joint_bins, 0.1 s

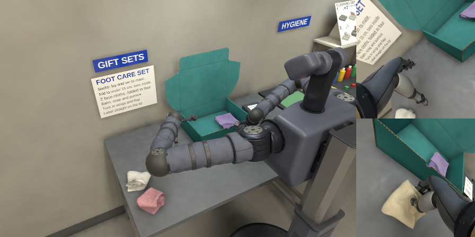R joints 86 23 -115 117 -131 75 -73, 412 -33 859, -23 0 -97, 97 -1 -23, 7, tips 16 38 122, 21 60 125, 4 60 125, -12 58 122, -27 60 110. L joints 76 78 -85 115 62 -51 37, 512 342 964, 0 1 -100, -99 16 0, 96, tips 15 13 123, 21 -106 124, 4 -106 125, -13 -107 121, -27 -101 104. Torso joints 721. Base. Camera -423 731 1809, 74 -33 -58, -43 -90 -3

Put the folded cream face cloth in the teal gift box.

133 129 133 126 143 129 120 1 128 129 128 128 128 128 128 127 128 128 128 128 128 128 128 128 128 128 128 128 128 128 255 128 128 128 128 128 128 128 128 128 128 128 128 128 128 128 128 128 128 128
